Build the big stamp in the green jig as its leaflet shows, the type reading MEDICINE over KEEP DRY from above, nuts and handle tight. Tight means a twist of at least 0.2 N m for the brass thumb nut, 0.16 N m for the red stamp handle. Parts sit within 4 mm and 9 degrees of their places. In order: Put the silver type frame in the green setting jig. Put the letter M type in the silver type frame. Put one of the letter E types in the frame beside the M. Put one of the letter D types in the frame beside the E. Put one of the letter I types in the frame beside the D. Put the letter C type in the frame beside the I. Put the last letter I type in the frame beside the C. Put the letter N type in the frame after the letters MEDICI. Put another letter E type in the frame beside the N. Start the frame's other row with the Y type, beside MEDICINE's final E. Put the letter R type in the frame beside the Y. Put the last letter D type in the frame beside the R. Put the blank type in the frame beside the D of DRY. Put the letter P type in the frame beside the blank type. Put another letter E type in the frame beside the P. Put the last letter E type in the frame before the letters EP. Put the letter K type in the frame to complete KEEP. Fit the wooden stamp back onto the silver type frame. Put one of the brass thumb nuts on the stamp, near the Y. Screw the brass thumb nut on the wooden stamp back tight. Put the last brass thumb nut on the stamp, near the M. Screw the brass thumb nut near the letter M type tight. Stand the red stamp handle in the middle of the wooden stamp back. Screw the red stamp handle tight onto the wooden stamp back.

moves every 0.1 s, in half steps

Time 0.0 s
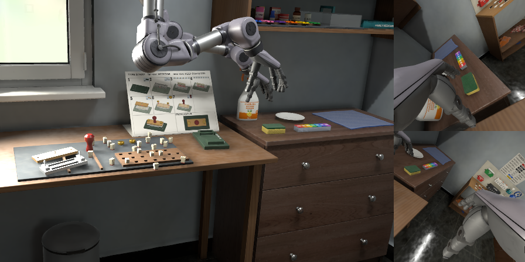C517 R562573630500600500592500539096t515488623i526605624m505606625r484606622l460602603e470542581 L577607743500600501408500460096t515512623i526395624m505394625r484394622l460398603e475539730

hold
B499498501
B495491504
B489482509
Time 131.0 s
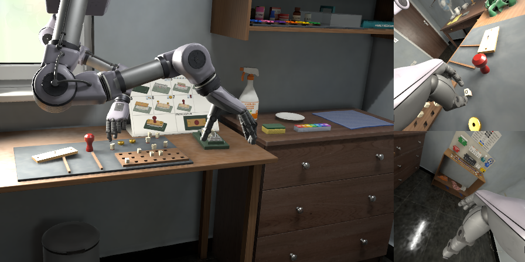C517 R524585525500600500599500514096t515488623i526605624m505606625r484606622l460602603e424555501 L427638674500600500513500599013t515473625i522434626m505457574r489460566l473462559e369544686

hold
hold
L498512494500498500500
L498524489
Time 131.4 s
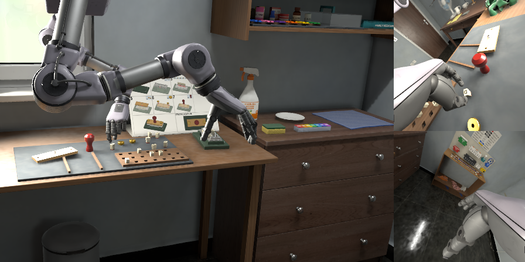C517 R524585525500600500599500514096t515488623i526605624m505606625r484606622l460602603e424555501 L427639673500600500512500599013t515473625i522434626m505457574r489460566l473462559e369545684

L499530491
L501530497
L500518500
hold
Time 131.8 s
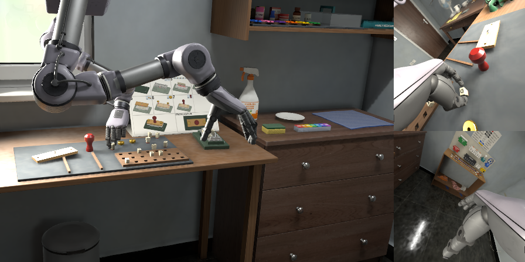C517 R524585525500600500599500514096t515488623i526605624m505606625r484606622l460602603e424555501 L427644672500600500512500599013t515473625i522434626m505457574r489460566l473462559e371548680

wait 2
Lt500498500i500502500
Lt500494500i499505500
Li499505500
Lt500495500i499506500
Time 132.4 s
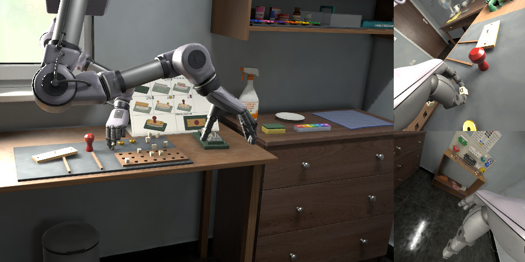C517 R524585525500600500599500514096t515488623i526605624m505606625r484606622l460602603e424555501 L427644672500600500512500599006t515468625i522438626m505457574r489460566l473462559e371548680

Lt500495500i499506500
Lt501496499i500504499
Lt501492497i499508497m500500497r500500498l500500498
Lt502488496i499511495r500500497
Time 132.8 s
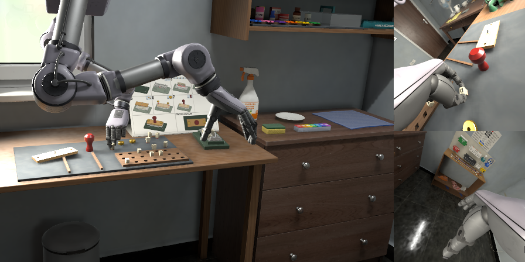C517 R524585525500600500599500514096t515488623i526605624m505606625r484606622l460602603e424555501 L427644672500600500512500599005t515468625i522439626m505457574r489460566l473462559e371548680

L501498502500498500500m500500497r500500497l500500497
L504486502t502487497i499512496m500500497r500500497
L513474506500492500500t502487496m500500497r500500497l500500498
L546472523502470499500m500500497r500500497l500500498
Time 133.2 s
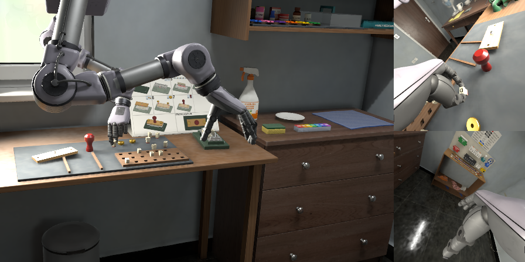C517 R524585525500600500599500514096t515488623i526605624m505606625r484606622l460602603e424555501 L429641674500600500506500600003t514466624i522439626m505457569r489460561l473462556e371546683

L580476541506448498500
L601478551506438498500t503489497m500500497r500499497l500499498
L612478554506430498500
L613480555507428500500m500500497r500499498l500499498
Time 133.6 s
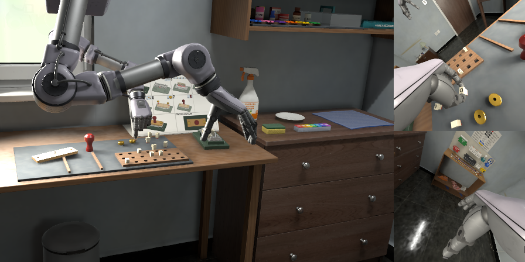C517 R524585525500600500599500514096t515488623i526605624m505606625r484606622l460602603e424555501 L451636685499600505459495591003t514466624i522439626m505456566r488459558l473461553e376545693

L616484556507428500500
L616486556508428502500m500499498r500499499l500499498
L617486557508426502500
L613490555508428502500
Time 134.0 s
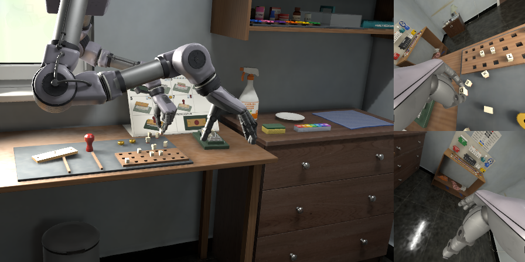C517 R524585525500600500599500514096t515488623i526605624m505606625r484606622l460602603e424555501 L476633698492599508418489556004t514466624i522440626m505456563r488458557l472460551e387551692

L616492556508428504500
L619492558506426506500
L617494557506428506500
L614498557506428506500
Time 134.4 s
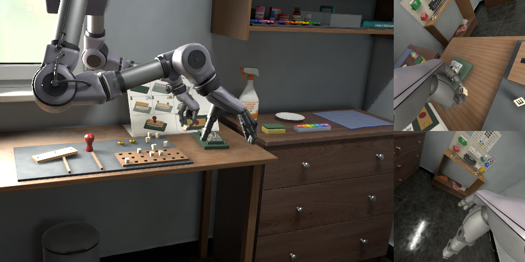C517 R524585525500600500599500514096t515488623i526605624m505606625r484606622l460602603e424555501 L501631711484599504401484505004t514466624i522440626m505456563r488458557l472460551e407560686

L617500557504428507500
L611504556504432507500
L603506552504436507500t504488496i499513495m500499499r500499499
L576508536503452505500
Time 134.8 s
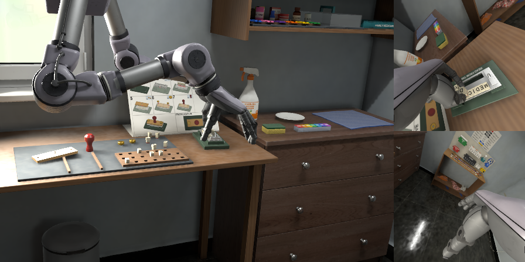C517 R525585525500600500599500514096t515488623i526605624m505606625r484606622l460602603e424555502 L521632722479598496410479461004t514466624i522440626m505455563r488457556l472460551e438560681

L553508523502466503500
L525506512502482503500
L509502503
hold
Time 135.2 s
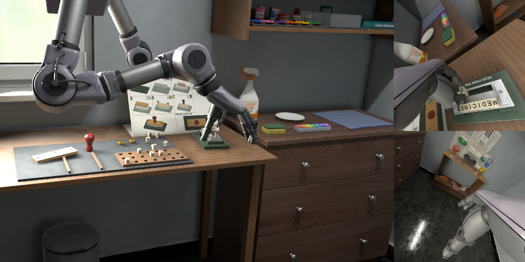C517 R524585525500600500599500514096t515488623i526605624m505606625r484606622l460602603e424555501 L528633725478597494418478448005t515467624i522440626m505455562r488457556l472460551e449557680

L499502498502500499500
hold
hold
L500512500
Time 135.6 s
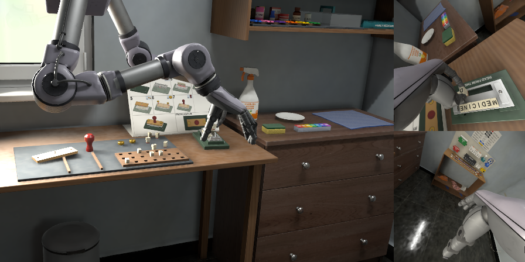C517 R524585525500600500599500514096t515488623i526605624m505606625r484606622l460602603e424555501 L528633725479597494418479448005t515467624i522440626m505455562r488457556l472460551e449557680

L502522499500502500500
L502524499
L500518500
L500512500
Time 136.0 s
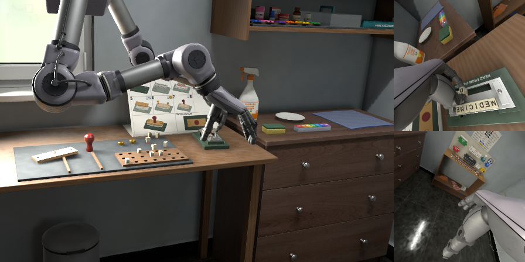C517 R524585525500600500599500514096t515488623i526605624m505606625r484606622l460602603e424555501 L528638725478597494417479448005t515467624i522440626m505455562r488457556l472460551e452556679

L501506502
L504502502501500497500
L504500502502500492500
L497504499506500480500
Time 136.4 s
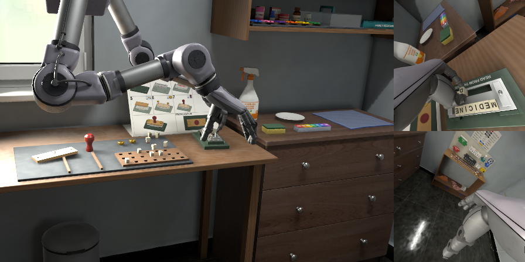C517 R524585525500600500599500514096t515488623i526605624m505606625r484606622l460602603e424555501 L529639725483598495416483448005t515468624i522441625m505455562r488457556l472460551e451556679

L490506499509500470500
L488506500507500474500i499510496
L492504503503500483500
L496502505501500490500
